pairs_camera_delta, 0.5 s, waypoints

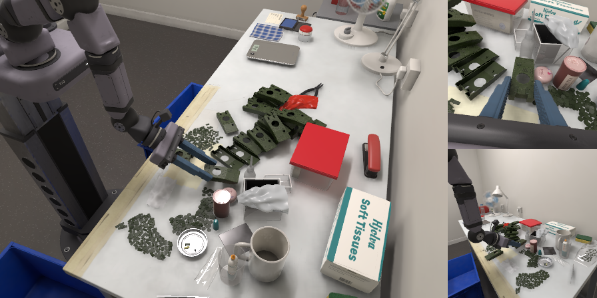R -42 60 912, 81 51 30, -20 71 -68, 44. Camera 1503, 0 -69 -73

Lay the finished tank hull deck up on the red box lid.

position x=-10 y=-86 z=-92 rotation rx=-0.1 ry=-1.6 rz=-1.6 grip=-3
